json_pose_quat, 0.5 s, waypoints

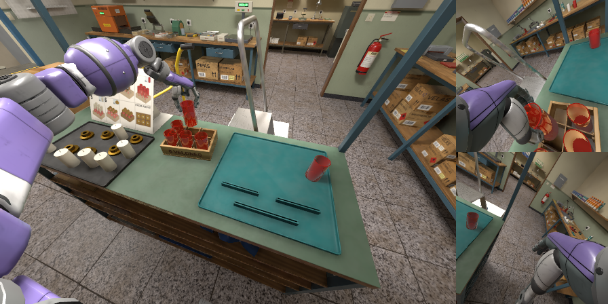R 301 -450 306, 0 0 -100, 97 -25 0, 96, tips 15 -12 123, 21 106 124, 4 106 125, -13 107 122. L 616 359 197, 0 0 -100, -81 58 0, 47, tips 16 -14 124, 24 -76 125, 6 -76 125, -10 -43 56. Base. Camera 140 26 508, 66 23 -72, 32 -95 0
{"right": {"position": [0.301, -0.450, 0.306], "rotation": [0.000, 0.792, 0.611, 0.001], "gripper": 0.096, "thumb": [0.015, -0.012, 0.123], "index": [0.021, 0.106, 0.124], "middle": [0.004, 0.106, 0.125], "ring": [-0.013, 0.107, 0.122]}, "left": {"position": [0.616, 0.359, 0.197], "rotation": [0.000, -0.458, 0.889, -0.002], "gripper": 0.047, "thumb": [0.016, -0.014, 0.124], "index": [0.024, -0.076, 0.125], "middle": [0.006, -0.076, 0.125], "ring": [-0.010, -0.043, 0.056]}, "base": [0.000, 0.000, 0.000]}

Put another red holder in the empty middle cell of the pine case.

{"right": {"position": [0.300, -0.450, 0.306]}, "left": {"position": [0.618, 0.365, 0.193], "rotation": [0.001, -0.454, 0.891, -0.001], "gripper": 0.032, "thumb": [0.017, -0.038, 0.120], "index": [0.023, -0.065, 0.123], "middle": [0.006, -0.064, 0.122]}}
